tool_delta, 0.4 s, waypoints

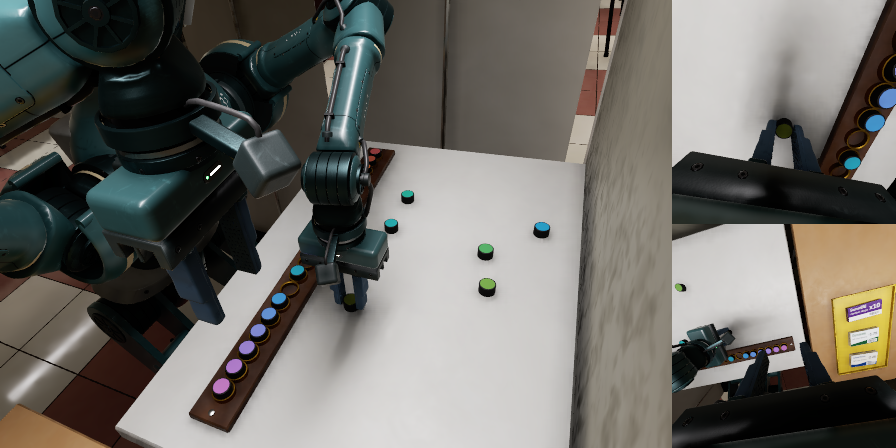R -117 252 249, 0 100 0, -40 0 -92, 44. L -42 511 452, -1 100 -1, -92 0 40, 22. Base. Camera 532, -8 63 77, 99 12 0

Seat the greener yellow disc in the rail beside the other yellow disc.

R500500500 L489506464500500500493 B500500500
